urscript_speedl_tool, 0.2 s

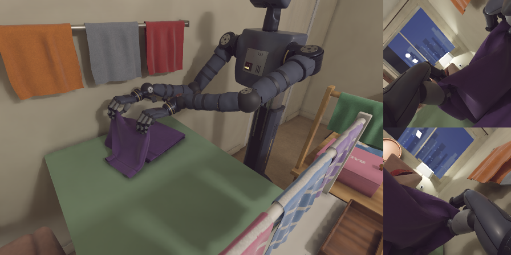R -361 481 858, -47 78 -40, -53 -62 -58, 3, tips 9 43 122, 22 60 126, 4 63 128, -13 53 122, -28 54 109. L -205 480 743, -45 81 -38, 68 59 44, 0, tips 25 -45 122, 24 -62 127, 5 -57 124, -12 -53 122, -27 -55 109. Base. Camera 1441, 1 53 85, 100 -3 0

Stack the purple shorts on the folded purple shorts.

speedl(in_tool([-0.018, -0.107, -0.036, -0.04, 0.00, 0.02]), a=5) # right
rq_move(255) # right
set_thumb([0.000, 0.000, 0.000]) # right
set_index([0.000, 0.000, 0.000]) # right
set_middle([0.000, 0.000, 0.000]) # right
set_ring([0.000, 0.000, 0.000]) # right
set_little([0.000, 0.000, 0.000]) # right
speedl(in_tool([0.037, 0.099, -0.025, 0.09, 0.01, 0.04]), a=5) # left
rq_move(255) # left
set_thumb([0.000, 0.000, 0.000]) # left
set_index([0.000, 0.000, 0.000]) # left
set_middle([0.000, 0.000, 0.000]) # left
set_ring([0.000, 0.000, 0.000]) # left
set_little([0.000, 0.000, 0.000]) # left
set_base([0.000, 0.000, 0.00])
